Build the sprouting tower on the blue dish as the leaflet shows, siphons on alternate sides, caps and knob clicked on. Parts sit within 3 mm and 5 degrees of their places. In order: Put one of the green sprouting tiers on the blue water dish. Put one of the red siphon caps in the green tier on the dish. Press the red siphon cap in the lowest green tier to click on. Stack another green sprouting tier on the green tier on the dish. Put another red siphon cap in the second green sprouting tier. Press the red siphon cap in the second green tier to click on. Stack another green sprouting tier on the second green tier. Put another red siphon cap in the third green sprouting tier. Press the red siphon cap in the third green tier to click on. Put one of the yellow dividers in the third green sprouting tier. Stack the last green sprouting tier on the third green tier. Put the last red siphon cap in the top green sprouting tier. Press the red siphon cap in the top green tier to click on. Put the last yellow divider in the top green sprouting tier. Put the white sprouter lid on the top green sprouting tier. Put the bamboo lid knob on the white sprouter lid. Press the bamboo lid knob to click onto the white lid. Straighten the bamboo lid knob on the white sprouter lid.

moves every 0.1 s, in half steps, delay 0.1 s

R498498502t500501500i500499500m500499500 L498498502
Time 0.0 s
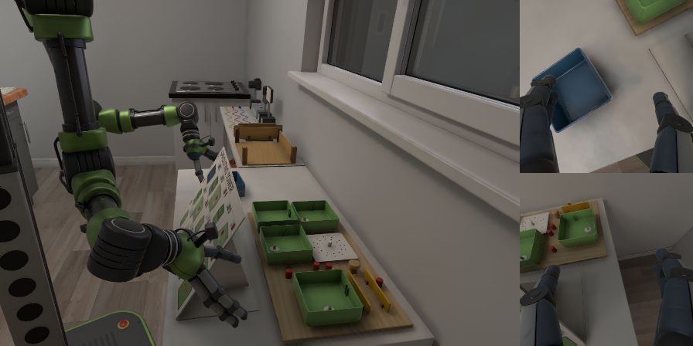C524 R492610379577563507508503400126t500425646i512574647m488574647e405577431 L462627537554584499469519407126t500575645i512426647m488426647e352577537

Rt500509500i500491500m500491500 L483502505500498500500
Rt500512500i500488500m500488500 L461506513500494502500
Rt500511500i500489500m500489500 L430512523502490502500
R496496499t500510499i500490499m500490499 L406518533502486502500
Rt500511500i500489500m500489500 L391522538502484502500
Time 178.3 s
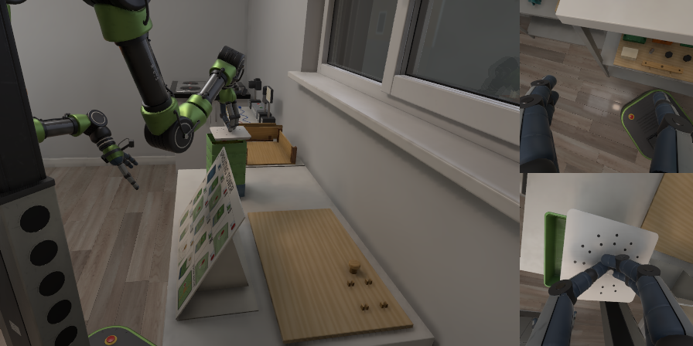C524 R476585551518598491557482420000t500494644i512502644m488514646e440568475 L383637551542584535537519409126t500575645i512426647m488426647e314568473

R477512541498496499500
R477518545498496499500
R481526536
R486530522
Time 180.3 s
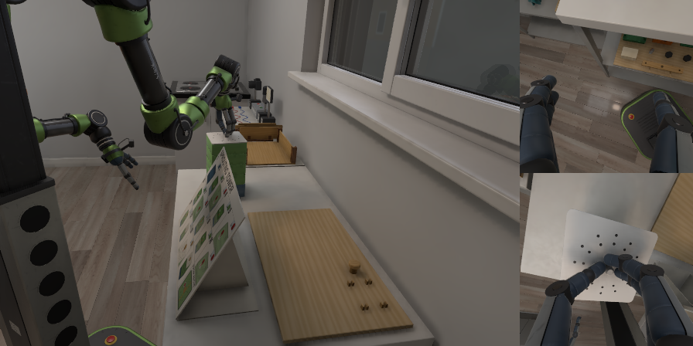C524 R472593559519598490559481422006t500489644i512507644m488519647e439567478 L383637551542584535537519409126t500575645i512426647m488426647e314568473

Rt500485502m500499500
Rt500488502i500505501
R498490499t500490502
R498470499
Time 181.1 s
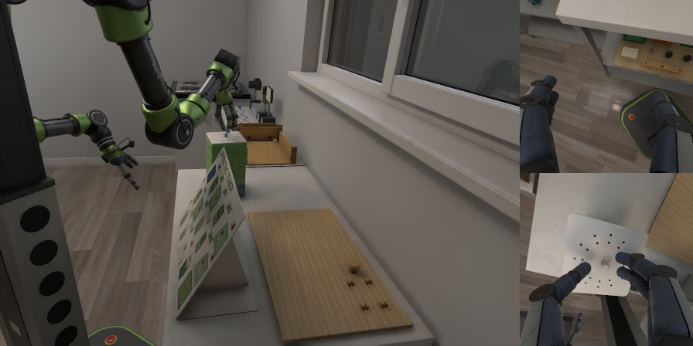C524 R472587559518598493558484420033t500470646i512520647m488521647e440567478 L383637551542584534537519409126t500575645i512426647m488426647e314568473

R575468409540524500500t500499499i500507500m500506500
R590482395536524502500
R598494391529524501500i500503500
R600502392523524502500
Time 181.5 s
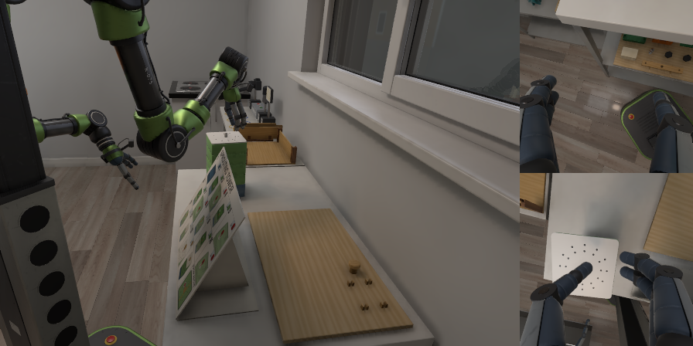C524 R483581547519597512548502412038t500472646i512527647m488527647e438571464 L383637551542584535537519409126t500575645i512426647m488426647e314568473

R600510392517522500500
R600514392512520501500
R598520391509518502500
R598524391504516501500
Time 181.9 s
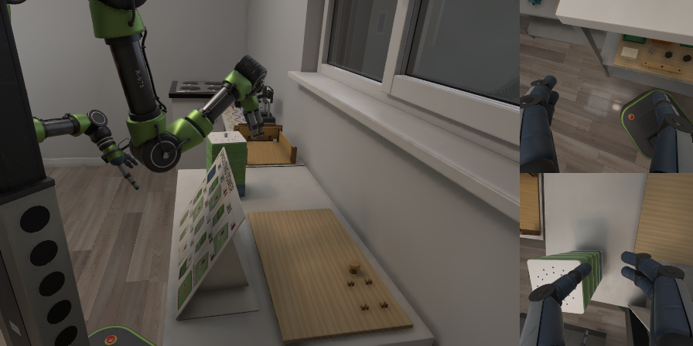C524 R499582530520596521537513408040t500471645i512528647m488528647e436573455 L384637551542584535537519409126t500575645i512426647m488426647e314568473

R598528391502516501500
R598532391499516502500
R597534393497514500500
R594538393497514500500
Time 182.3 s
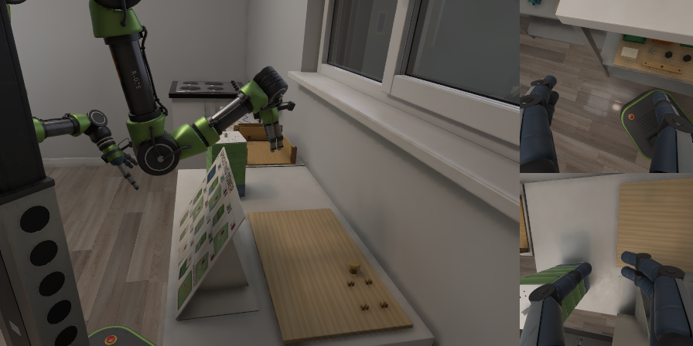C524 R515586513520595522528516405040t500471645i512528647m488528647e438573452 L384637551542584535537519409126t500575645i512426647m488426647e314568473

R591542393494512501500
R591544393494512501500
R591546393493510500500
R590548392493510500500
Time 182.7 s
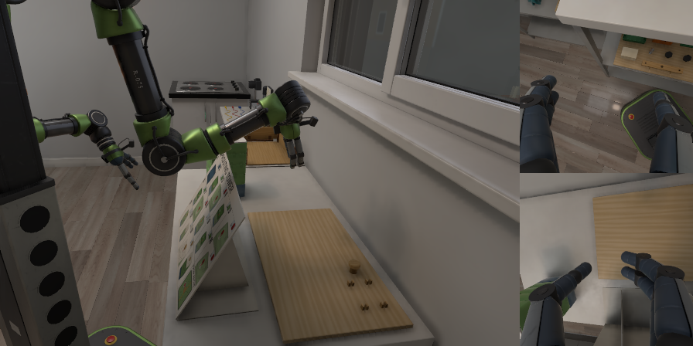C524 R530593496521596519521514403040t500471645i512528647m488528647e444572450 L384637551542584535537519409126t500575645i512426647m488426647e314568473

R587550393491510498500
R584552393491510498500
R580556392491508498500
R576560390491508498500
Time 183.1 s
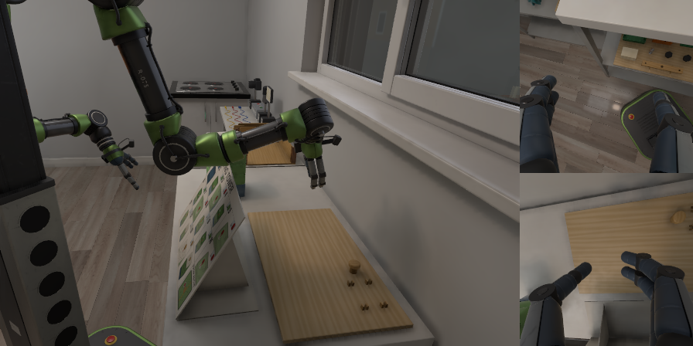C524 R545601479521597514516511402040t500471645i512528647m488528647e452570448 L384637551542584535537519409126t500575645i512426647m488426647e314568473

R574562390491508498500
R570564388491508498500
R562566386490508500500
R553570385490506500500
